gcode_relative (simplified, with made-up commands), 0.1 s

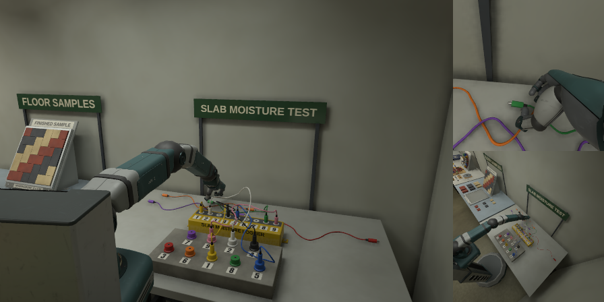R 859 -134 31, 27 31 -91, 76 -65 0, 19, tips 17 23 107, 17 71 108, 6 43 74. Base. Camera -420 -315 597, 96 9 -25, 9 -100 0

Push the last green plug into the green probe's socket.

G91 G1 X3.2 Y4.2 Z-8.1 A0.0 B0.1 C0.7 S19.6
